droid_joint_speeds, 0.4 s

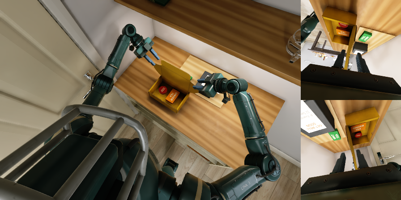R joints 60 39 -58 87 98 -65 -45, 540 -92 213, 12 71 -70, -98 17 1, 34. L joints 60 18 -19 48 74 -106 -85, 587 177 214, -12 -70 -70, 99 -17 0, 34. Torso joints 478. Base. Camera 157 -123 953, 26 27 -93, 45 -88 -13

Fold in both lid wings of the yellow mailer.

[-0.20, -0.07, -0.09, -0.17, -0.04, 0.20, -0.24, 0.69, -0.11, -0.06, -0.05, -0.22, -0.07, 0.19, -0.28, 0.69, 0.002, 0.000, 0.000, 0.000]
